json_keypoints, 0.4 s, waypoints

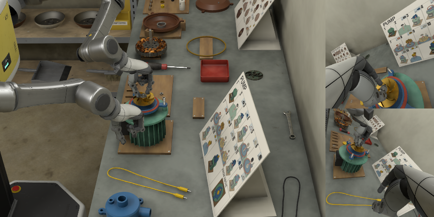R 576 -327 225, 0 0 -100, 72 70 0, 13, tips 15 30 134, 16 72 135, 7 47 81, -11 43 72. L 592 -48 195, 3 1 -100, -85 -52 -3, 7, tips 16 -34 134, 16 -68 135, 7 -47 81, -10 -44 71. Base. Camera 798 -1569 1246, -7 80 -59, 100 6 -4
{"right": {"points": [576.0, -327.0, 345.4, 564.4, -338.4, 225.4, 588.3, -315.1, 225.5], "thumb": [15.1, 29.6, 134.3], "index": [16.1, 71.5, 135.1], "middle": [6.8, 46.8, 80.7], "ring": [-11.0, 43.2, 71.5]}, "left": {"points": [588.2, -49.3, 315.3, 580.3, -54.6, 194.9, 603.2, -40.7, 195.8], "thumb": [15.9, -34.2, 134.2], "index": [16.5, -67.5, 135.4], "middle": [6.8, -47.0, 80.7], "ring": [-10.3, -43.6, 71.3]}, "base": [0.0, 0.0, 0.000]}

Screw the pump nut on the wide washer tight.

{"right": {"points": [576.1, -327.0, 345.3, 564.6, -338.3, 225.3, 588.1, -315.3, 225.4], "thumb": [15.4, 30.1, 134.4], "index": [15.9, 71.6, 135.1], "middle": [6.9, 46.8, 80.0], "ring": [-11.0, 43.2, 71.6]}, "left": {"points": [588.4, -49.0, 315.3, 582.8, -52.8, 195.0, 600.9, -41.9, 195.7], "thumb": [16.8, -38.1, 134.2], "index": [17.6, -61.8, 135.7], "middle": [7.3, -47.0, 80.5], "ring": [-10.5, -43.6, 70.9]}}
